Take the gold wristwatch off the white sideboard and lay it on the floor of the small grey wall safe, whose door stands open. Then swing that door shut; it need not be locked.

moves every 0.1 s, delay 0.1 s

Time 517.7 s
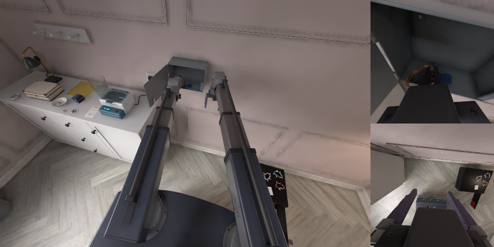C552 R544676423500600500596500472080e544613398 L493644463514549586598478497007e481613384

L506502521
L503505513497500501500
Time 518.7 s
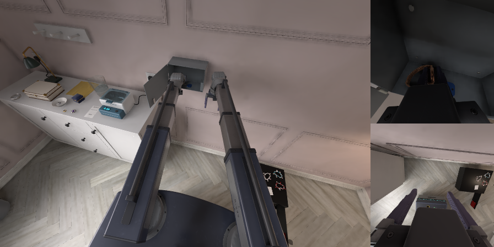C552 R544676423500600500596500472080e544613398 L494649469513557581598480499021e483613394

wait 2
L500493496503501499500
L499487491506501498500
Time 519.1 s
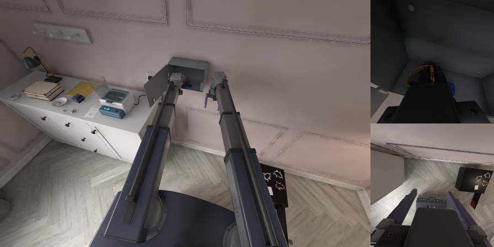C552 R544676423500600500596500472080e544613398 L494648469513556582598479498021e482613393

L497481483509500498500
L496478475511500499500
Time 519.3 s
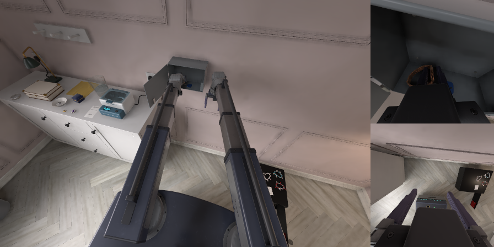C552 R544676423500600500596500472080e544613398 L494645466514551585597478497021e481613388

L492480466510502502500
L488484459508503505500
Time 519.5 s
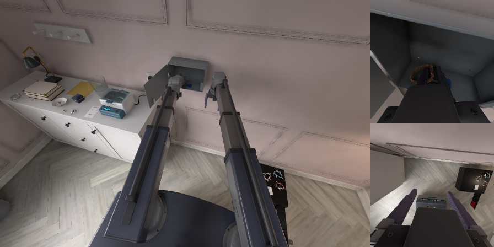C552 R544676423500600500596500472080e544613398 L492641460515544588598479494021e480613380

L485489454506504507500
L485492453505504508500
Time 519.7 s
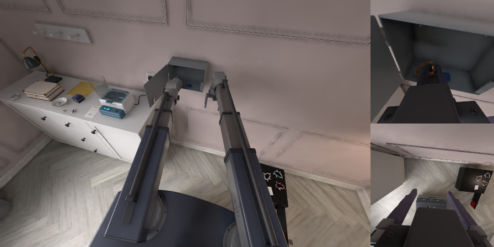C552 R544676423500600500596500472080e544613398 L490639451515541590598484491021e477613370

L487494459504503507500
L490495468503502506500
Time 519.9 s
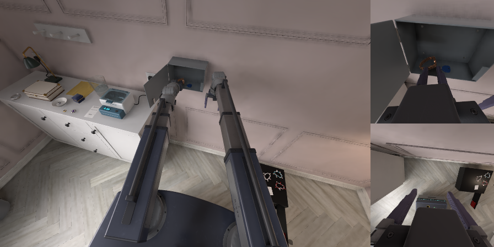C552 R544676423500600500596500472080e544613398 L487638442515539591599490488021e475613360

L495496482
L498498493501501501500
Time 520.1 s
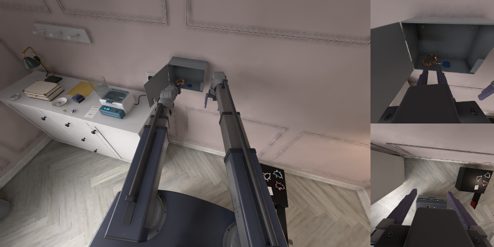C552 R544676423500600500596500472080e544613398 L485638438515538591599493487021e473613356

hold
hold
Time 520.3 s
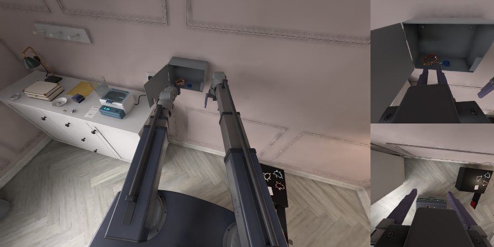C552 R544676423500600500596500472080e544613398 L485637438515538591599493486021e473613355

hold
L498499488500504500497
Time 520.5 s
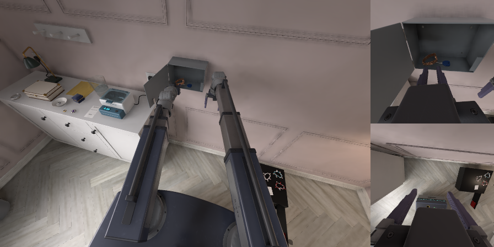C552 R544676423500600500596500472080e544613398 L485638438515538591599493486021e473613356

L495499476500510501500
L491498465501515501500
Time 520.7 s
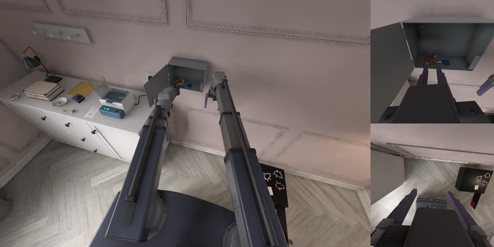C552 R544676423500600500596500472080e544613398 L484638433521539590598493481021e470613352

L490498460501517501500
L489498462501519501491
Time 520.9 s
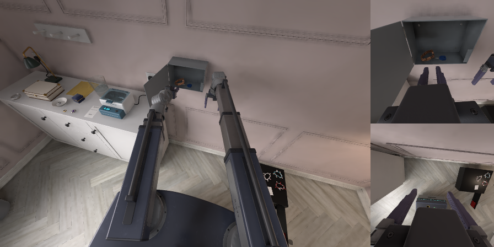C552 R544676423500600500596500472080e544613398 L482638425531538587595494469018e463613346

L488497468501520501489
L482497471501520501500
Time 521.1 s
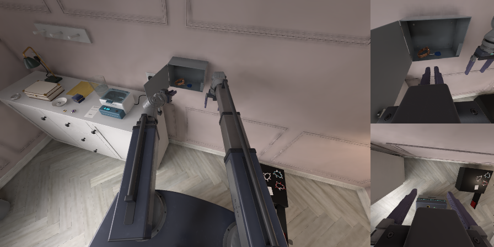C552 R544676423500600500596500472080e544613398 L480637419542538582590494457004e456613342

L476497469502519501495
L468497465502518501500
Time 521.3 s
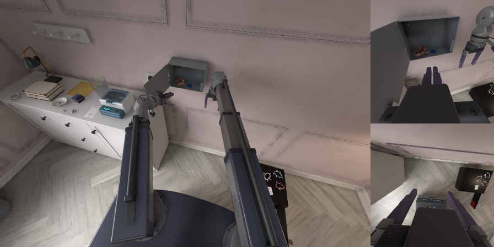C552 R544676423500600500596500472080e544613398 L475637413553537576583495445000e447613340

L461497462501516501500
L457498462501513500500
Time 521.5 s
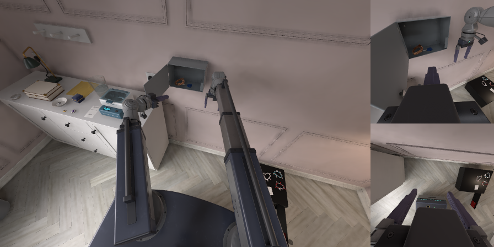C552 R544676423500600500596500472080e544613398 L467636405561536570576497436000e438613337

L457498466501509501500
L458499474501506501500
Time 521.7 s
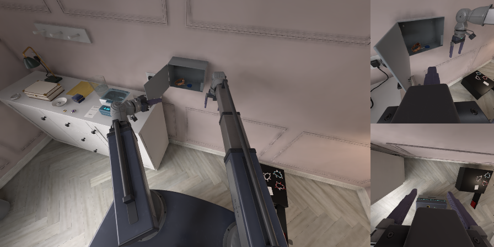C552 R544676423500600500596500472080e544613398 L458636398566536566572497430000e429613334

L458499484
L456499496500502500500
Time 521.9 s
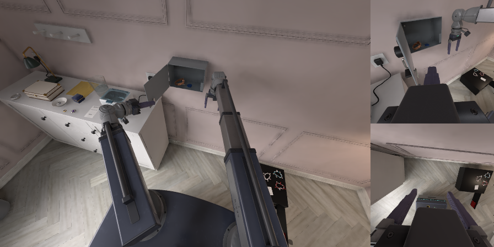C552 R544676423500600500596500472080e544613398 L450636394567536565570498429000e421613332

L455499504501502501500
L463499512501503501500
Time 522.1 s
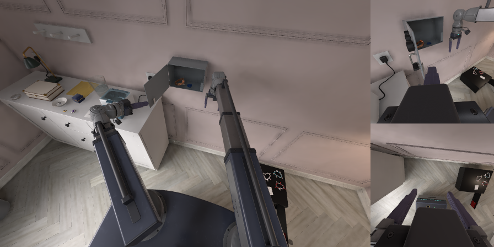C552 R544676423500600500596500472080e544613398 L441636394568535564569499428000e413613334

L474499518
L490499524500503500500
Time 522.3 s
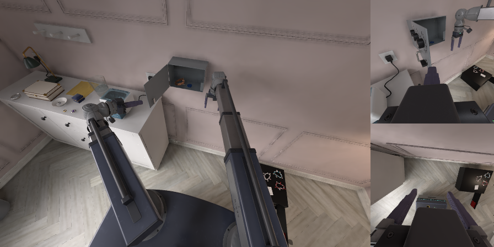C552 R544676423500600500596500472080e544613398 L435636398569535563568499426000e407613338

L502499528500503500500
L513499529501504500500
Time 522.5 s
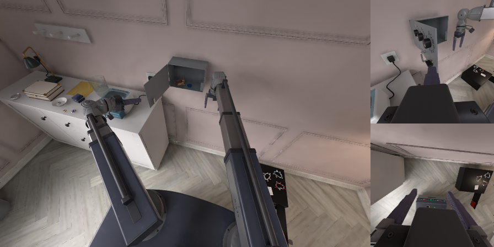C552 R544676423500600500596500472080e544613398 L434636403571535561566499425000e405613345

L518499526501503501500
L522499514
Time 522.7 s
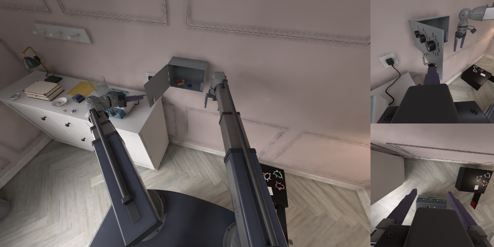C552 R544676423500600500596500472080e544613398 L438636409572535560564500423000e407613351

L524499501500501500500
L528498491500502500500
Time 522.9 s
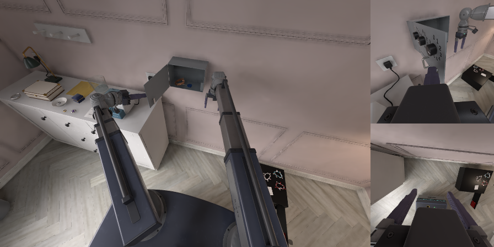C552 R544676423500600500596500472080e544613398 L442636410572535559563500423000e410613351

L529498488500502500500
L533498487500502500500
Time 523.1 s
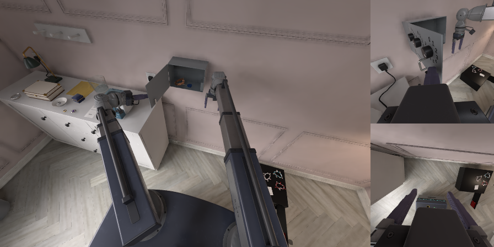C552 R544676423500600500596500472080e544613398 L448636408573535558562500422000e415613350

L536499487500502500500
L542499489500502500500
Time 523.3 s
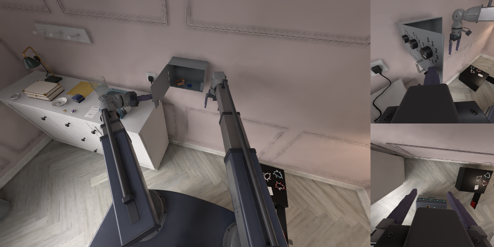C552 R544676423500600500596500472080e544613398 L455636405574535557561500421000e421613347

L547499492
L552499496
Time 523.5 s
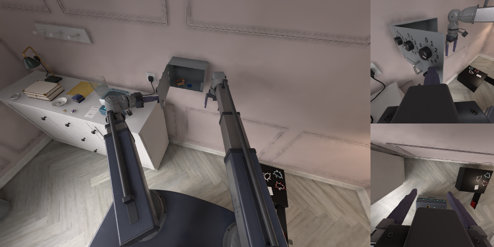C552 R544676423500600500596500472080e544613398 L464636404575535556560500420000e428613346

L554499501500499500500
L553498507500497500500
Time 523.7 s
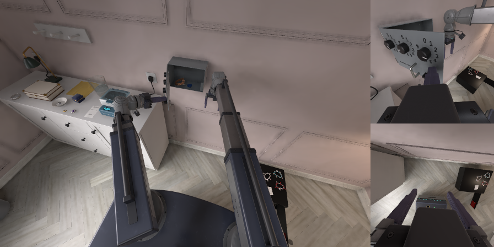C552 R544676423500600500596500472080e544613398 L475636404574535557561500420000e437613345

L551498511500496500500
L549498516500495500500
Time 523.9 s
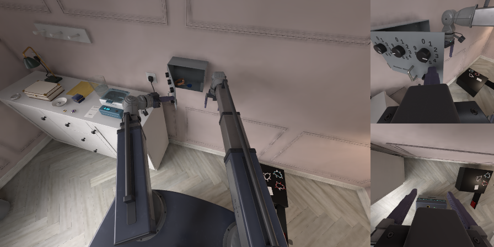C552 R544676423500600500596500472080e544613398 L486636406573535559563500422000e446613345

L547499520500495500500
L542499523500494500500
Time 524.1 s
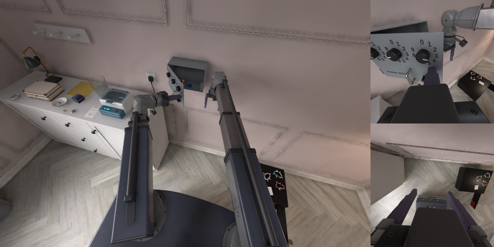C552 R544676423500600500596500472080e544613398 L495636410571535561566500425000e454613347

L537499525500493500500
L531498525500492500500
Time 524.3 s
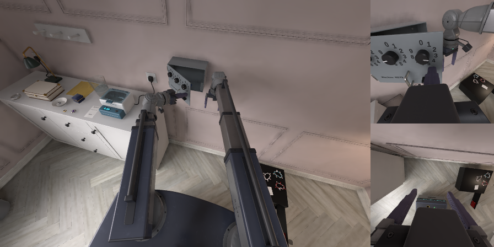C552 R544676423500600500596500472080e544613398 L503636416567536565569500428000e461613350

L527498525500492500500
L522498524501493500500
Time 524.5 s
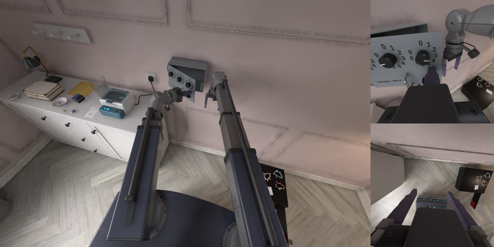C552 R544676423500600500596500472080e544613398 L509636421564535568573500432000e468613353

L518498522501493500500
L515499520500494500500
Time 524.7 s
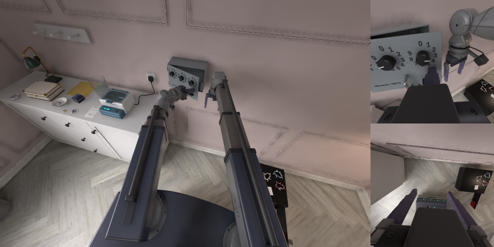C552 R544676423500600500596500472080e544613398 L512636426560535572576500435000e472613356

L513499518500494500500
L510499517500494500500
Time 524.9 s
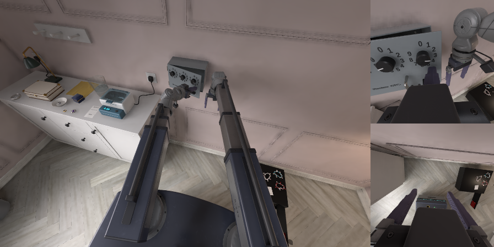C552 R544676423500600500596500472080e544613398 L515636430557535574579500439000e476613359

L508499514500495500500
L507499511500496500500
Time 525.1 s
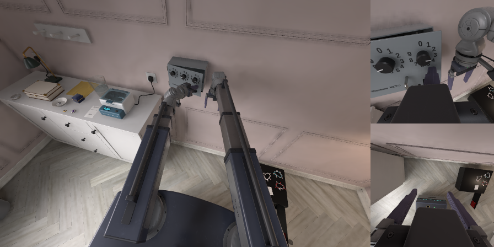C552 R544676423500600500596500472080e544613398 L517636433555535576581500442000e479613360

L506498510500497500500
L504498508500497500500
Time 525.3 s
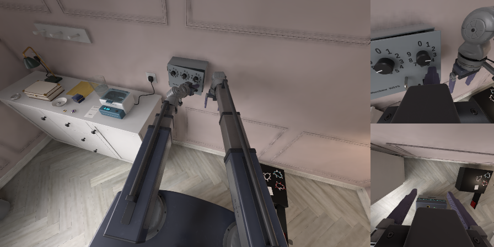C552 R544676423500600500596500472080e544613398 L518636435553535577583500444000e481613362

L503499507500497500500
L503499506
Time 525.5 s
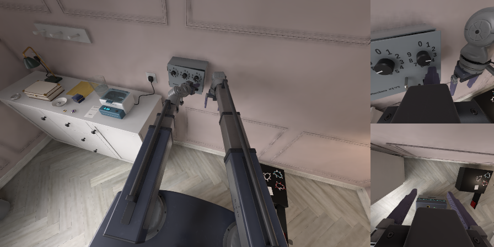C552 R544676423500600500596500472080e544613398 L519636437551535578584500445000e482613363

L503499505500498500500
L502499504
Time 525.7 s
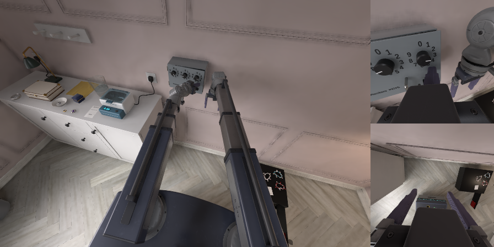C552 R544676423500600500596500472080e544613398 L519636438550535579584500446000e483613364

L501499503500498500500
L501499503
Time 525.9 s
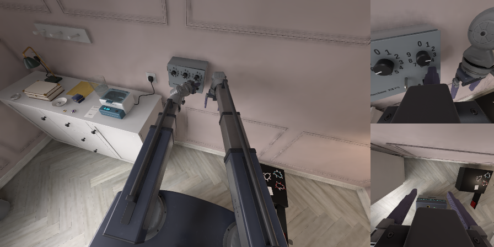C552 R544676423500600500596500472080e544613398 L519636439549535579585500447000e484613364

L501499503
L501499503
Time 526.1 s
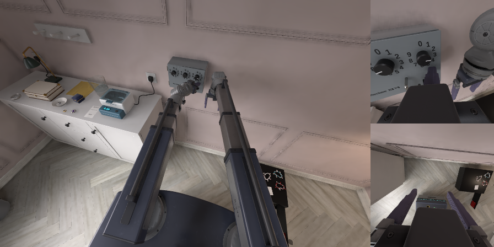C552 R544676423500600500596500472080e544613398 L520636439549535580585500448000e484613365

L501499503500499500500
L501498502
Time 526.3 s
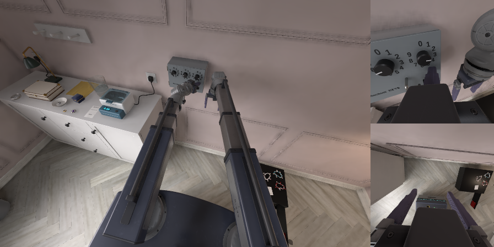C552 R544676423500600500596500472080e544613398 L520636440548535580586500448000e484613365

L502498502
hold
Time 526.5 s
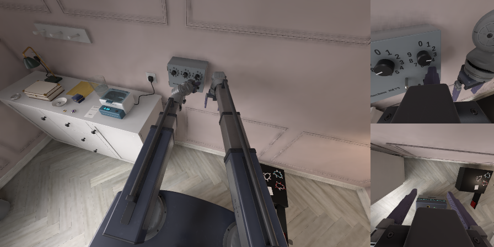C552 R544676423500600500596500472080e544613398 L520636441548535580586500449000e485613366

L501499500
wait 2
L498499490
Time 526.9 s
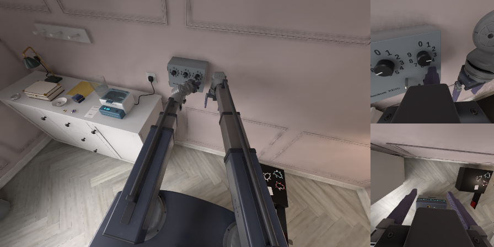C552 R544676423500600500596500472080e544613398 L520636441548535580586500449000e485613366

L494500479500500501528
L488503467499500501500
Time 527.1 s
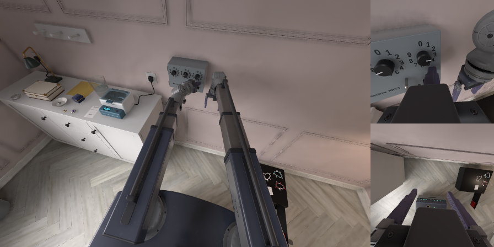C552 R544676423500600500596500472080e544613398 L519636438548535580586500449000e484613362

L484506462497500502540
L482510460496500503540
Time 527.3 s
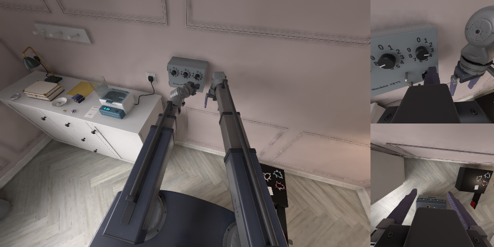C552 R544676423500600500596500472080e544613398 L517637432548537580586500449000e481613355

L482511463495500503540
L485510468495500503540
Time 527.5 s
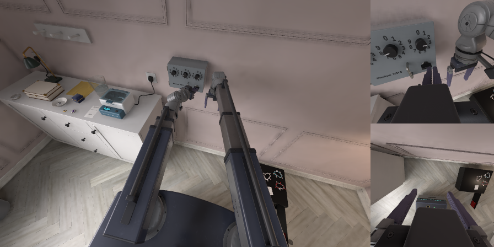C552 R544676423500600500596500472080e544613398 L513639424547540579586501449012e479613348

L488507476496500502540
L494504487498500501540
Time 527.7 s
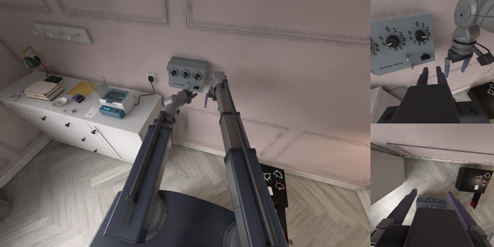C552 R544676423500600500596500472080e544613398 L510641418546544577586500449030e477613344

L497501495499500501540
L500500499500500500537
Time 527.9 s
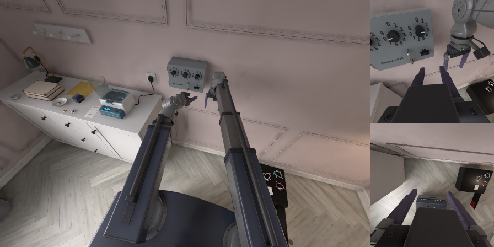C552 R544676423500600500596500472080e544613398 L509642415546545577586500449048e477613343

L500499500
hold
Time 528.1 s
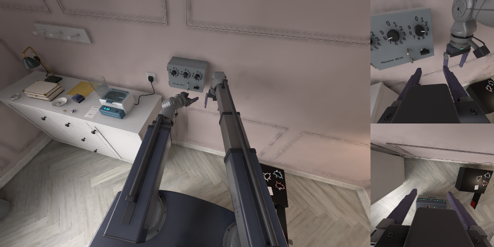C552 R544676423500600500596500472080e544613398 L509642415546545577586500449066e476613343

hold
hold
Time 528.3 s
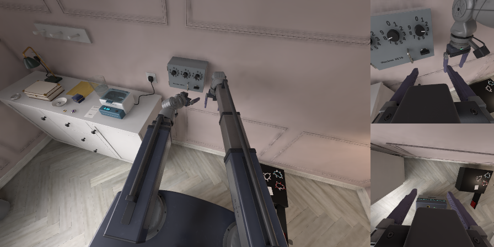C552 R544676423500600500596500472080e544613398 L509642416546545577586500449080e476613343

hold
hold
